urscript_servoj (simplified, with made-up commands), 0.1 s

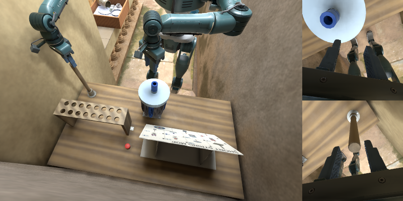R joints 105 45 -119 58 -71 81 -154, 570 -409 313, -1 1 -100, -29 -96 0, 42. L joints 96 10 -91 77 -84 92 -143, 490 -5 348, 0 0 -100, -51 -86 0, 43. Torso joints 509. Base. Camera 925 133 841, -46 -14 -87, -32 95 2
right: servoj([1.8308, 0.7914, -2.0715, 1.0184, -1.2398, 1.4145, -2.6931])
right: rq_move(157)
left: servoj([1.6792, 0.1755, -1.5873, 1.3515, -1.4686, 1.5998, -2.4969])
left: rq_move(156)
set_torso([0.509])
set_base([0.000, 0.000, 0.0000])

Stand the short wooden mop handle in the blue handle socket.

right: servoj([1.7888, 0.8019, -2.0745, 1.0272, -1.2517, 1.3614, -2.6951])
left: servoj([1.6784, 0.1754, -1.5876, 1.3506, -1.4689, 1.5995, -2.4977])
